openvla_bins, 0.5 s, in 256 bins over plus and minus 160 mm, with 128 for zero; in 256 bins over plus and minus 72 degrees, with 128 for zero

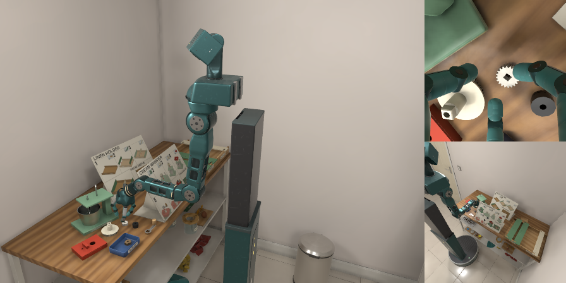R -458 378 1648, -26 87 41, 94 33 -11, 44, tips 0 -30 152, 26 15 152, -26 15 152. Base. Camera 1861, 2 -93 -37

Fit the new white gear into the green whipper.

126 150 138 128 128 128 76 128 128 128 128 128 128 128 128 128 128 128 128
